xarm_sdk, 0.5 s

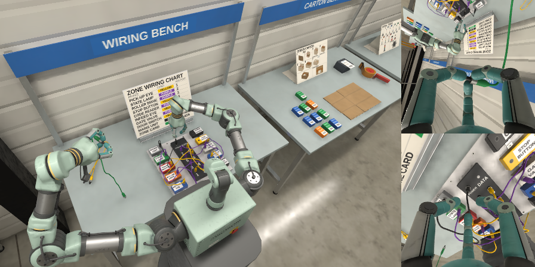R 578 -147 167, 0 0 -100, -97 -23 0, 35, tips 0 -25 147, 22 13 147, -22 13 147. L 383 270 564, 49 -69 -53, 35 72 -61, 12, tips 0 15 132, 10 -6 131, -13 -7 132. Base. Camera -242 334 1332, 49 -40 -77, -54 -84 9
right.set_servo_cartesian([578.4, -146.9, 166.8, 179.9, 0.3, -76.8])
right.set_gripper_position(207)
right.move_thumb(0.0, -25.2, 146.6)
right.move_index(21.9, 12.9, 146.9)
right.move_middle(-21.9, 12.7, 146.6)
left.set_servo_cartesian([383.1, 270.1, 564.1, -131.4, 36.2, -171.9])
left.set_gripper_position(73)
left.move_thumb(0.0, 15.2, 132.0)
left.move_index(10.3, -6.1, 131.5)
left.move_middle(-13.2, -7.5, 132.0)
base.move(0.0, 0.0, 0.0)

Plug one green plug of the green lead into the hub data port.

right.set_servo_cartesian([578.6, -146.6, 166.4, 179.9, 0.3, -76.8])
right.move_index(22.1, 12.9, 146.8)
right.move_middle(-22.1, 12.7, 146.6)
left.set_servo_cartesian([368.9, 270.3, 536.4, -131.9, 35.4, -173.3])
left.set_gripper_position(0)
left.move_thumb(0.0, 9.2, 128.0)
left.move_index(11.3, -6.1, 132.5)
left.move_middle(-7.2, 0.5, 127.0)
base.move(0.0, 0.1, 0.0)
